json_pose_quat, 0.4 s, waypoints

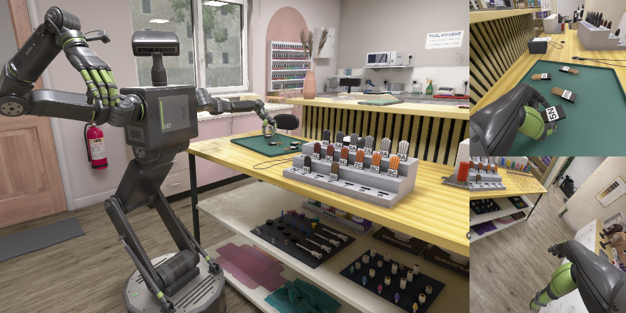R 287 -422 352, 0 0 -100, 100 0 0, 96, tips 15 -12 123, 21 106 124, 4 106 125, -13 107 122, -28 104 102. L 164 675 46, 11 -51 -85, -98 -22 1, 15, tips 15 -26 124, 15 -68 125, 6 -44 67, -10 -41 59, -21 -40 54. Base. Camera 1020 -844 421, -57 77 -28, 81 59 -2
{"right": {"position": [0.287, -0.422, 0.352], "rotation": [0.000, 0.707, 0.707, 0.000], "gripper": 0.096, "thumb": [0.015, -0.012, 0.123], "index": [0.021, 0.106, 0.124], "middle": [0.004, 0.106, 0.125], "ring": [-0.013, 0.107, 0.122], "little": [-0.028, 0.104, 0.102]}, "left": {"position": [0.164, 0.675, 0.046], "rotation": [0.173, 0.752, -0.600, 0.210], "gripper": 0.015, "thumb": [0.015, -0.026, 0.124], "index": [0.015, -0.068, 0.125], "middle": [0.006, -0.044, 0.067], "ring": [-0.010, -0.041, 0.059], "little": [-0.021, -0.040, 0.054]}, "base": [0.000, 0.000, 0.000]}

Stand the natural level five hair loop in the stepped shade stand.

{"right": {"rotation": [-0.001, 0.707, 0.707, 0.000]}, "left": {"position": [0.254, 0.579, 0.099], "rotation": [0.126, 0.718, -0.673, 0.125], "gripper": 0.001, "thumb": [0.016, -0.030, 0.124], "index": [0.016, -0.063, 0.124]}}
